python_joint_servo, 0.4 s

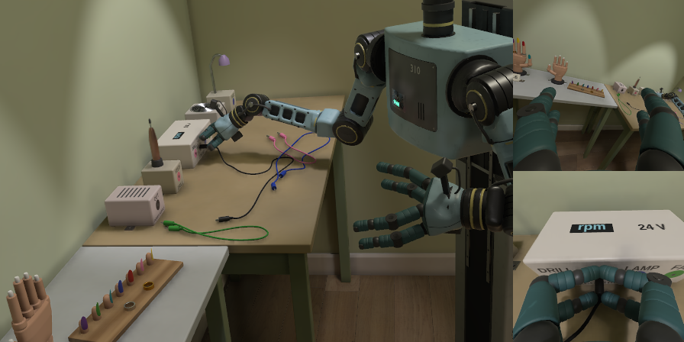R joints -2 29 47 82 -139 47 -112, 446 -703 847, 74 -41 -53, -49 -87 0, 0, tips 19 -4 110, 19 7 110, -19 11 109, -19 -9 108. L joints -9 21 57 122 -71 88 -120, 384 366 1071, 71 -70 -7, -65 -69 32, 112, tips 19 66 131, 19 -66 131, -19 -66 131, -19 66 131. Torso joints 666. Base. Camera 794 1217 1528, -24 -89 -38, -95 30 -11
right.servo_j([-0.043, 0.512, 0.824, 1.436, -2.422, 0.818, -1.961])
right.gripper.move(0.000)
right.move_thumb(0.019, -0.004, 0.110)
right.move_index(0.019, 0.007, 0.110)
right.move_middle(-0.019, 0.011, 0.109)
right.move_ring(-0.019, -0.009, 0.108)
left.servo_j([-0.165, 0.361, 0.987, 2.125, -1.243, 1.537, -2.095])
left.gripper.move(0.112)
left.move_thumb(0.019, 0.066, 0.131)
left.move_index(0.019, -0.066, 0.131)
left.move_middle(-0.019, -0.066, 0.131)
left.move_ring(-0.019, 0.066, 0.131)
torso.move(0.666)
base.move(0.000, 0.000, 0.000)

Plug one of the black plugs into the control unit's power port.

right.servo_j([-0.091, 0.490, 0.855, 1.517, -2.419, 0.848, -1.941])
right.gripper.move(0.032)
right.move_thumb(0.019, -0.024, 0.110)
right.move_index(0.019, 0.026, 0.110)
right.move_middle(-0.019, 0.026, 0.110)
right.move_ring(-0.019, -0.026, 0.110)
